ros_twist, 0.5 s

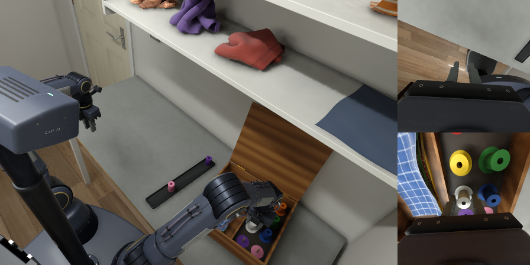R 424 -449 870, 0 0 -100, -13 -99 0, 38. L 361 317 1042, 0 0 -100, 0 -100 0, 23. Base. Camera -142 -393 1835, 65 28 -70, 48 -87 10

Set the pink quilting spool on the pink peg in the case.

right_twist: {linear: {x: 0.000, y: 0.001, z: 0.032}, angular: {x: 0.00, y: 0.00, z: 0.00}}
right_gripper: {position: 0.038}
left_twist: {linear: {x: 0.000, y: 0.000, z: 0.000}, angular: {x: 0.00, y: 0.00, z: 0.00}}
left_gripper: {position: 0.023}
cmd_vel: {linear: {x: 0.000, y: 0.000}, angular: {z: 0.000}}
